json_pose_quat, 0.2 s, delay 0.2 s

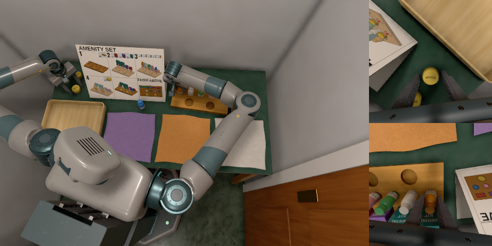R 605 -41 60, 21 -1 -98, 1 100 -1, 31. L 424 514 24, 0 0 -100, -92 39 0, 60. Base. Camera 57 -270 1161, 32 12 -94, 35 -94 0
{"right": {"position": [0.605, -0.041, 0.060], "rotation": [0.107, 0.007, 0.994, -0.004], "gripper": 0.031}, "left": {"position": [0.424, 0.514, 0.024], "rotation": [0.001, 0.552, -0.834, 0.001], "gripper": 0.060}, "base": [0.000, 0.000, 0.000]}

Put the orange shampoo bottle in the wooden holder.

{"right": {"position": [0.605, -0.042, 0.060], "rotation": [0.106, 0.007, 0.994, -0.004], "gripper": 0.044}}
